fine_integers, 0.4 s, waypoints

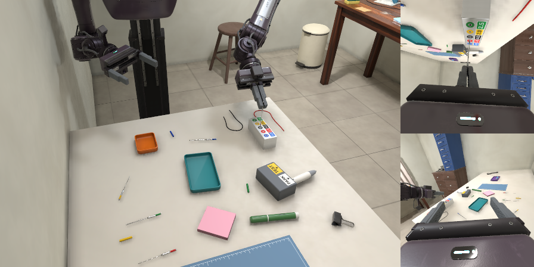R 484 -1 217, 71 70 -11, 69 -72 -9, 110. L 572 365 127, 88 9 -47, -11 99 0, 3. Base. Camera 1415 78 673, -79 9 -60, 11 99 -1
48351,-126,21739,-18816,-6720,-16234,11000,57169,36468,12696,-1129,20557,644,289,0,0,0

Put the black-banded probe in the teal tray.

48343,-127,21727,-18808,-6715,-16240,11000,57204,36475,14917,-1123,20570,643,40,0,0,0
